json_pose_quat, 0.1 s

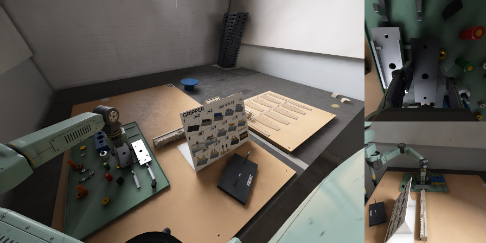R 726 5 47, -1 0 -100, -1 100 0, 57. Base. Camera 230 -44 576, 67 -41 -62, -52 -86 0
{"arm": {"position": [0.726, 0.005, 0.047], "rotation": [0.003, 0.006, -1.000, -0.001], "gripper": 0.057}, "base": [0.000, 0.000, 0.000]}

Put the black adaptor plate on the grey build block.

{"arm": {"position": [0.719, -0.005, 0.081], "rotation": [0.003, -0.008, -1.000, -0.001], "gripper": 0.045}}
